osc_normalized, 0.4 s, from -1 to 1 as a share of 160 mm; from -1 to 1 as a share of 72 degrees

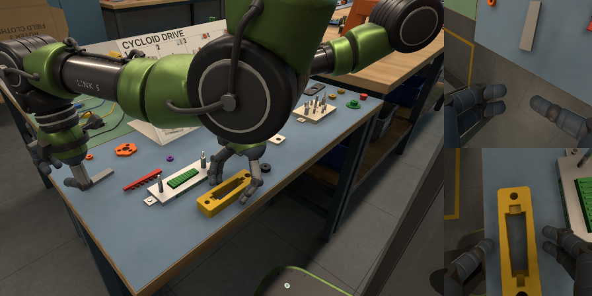R 277 79 22, 9 44 -89, 98 -21 0, 65, tips 0 -42 145, 12 41 147, -12 41 146. L 534 302 87, 46 8 -88, -88 -7 -46, 27, tips 0 23 129, 12 -22 131, -12 -22 131. Base. Camera 27 474 449, 47 -68 -56, -83 -56 0

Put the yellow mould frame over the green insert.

[0.000, 0.000, 0.000, 0.000, 0.000, 0.000, 0.12, 0.000, 0.033, 0.001, 0.000, -0.033, 0.001, 0.000, -0.030, -0.001, 0.000, 0.000, 0.000, 0.000, 0.000, 0.000, 0.56, 0.000, 0.000, 0.000, 0.000, 0.000, 0.000, 0.000, 0.000, 0.000, 0.000, 0.000, 0.000]
